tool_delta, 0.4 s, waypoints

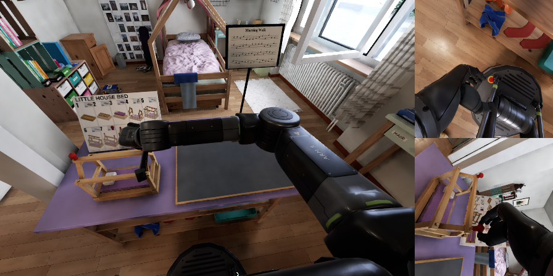R -244 417 362, -8 84 54, -98 -17 12, 21, tips 14 30 124, 22 60 127, 4 73 125, -12 74 121, -28 75 109. L -265 927 -43, 76 65 4, 62 -71 -34, 60, tips 15 -9 124, 21 -84 126, 4 -84 125, -12 -85 122, -28 -87 109. Base. Head -8 46. Camera 1437, 0 73 69, 100 0 0

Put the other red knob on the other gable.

R504499505500500500485t504513496i499487495m500500500r500501500l500500500 L500500500500500500501t500500500i500500500m500500500r500500500
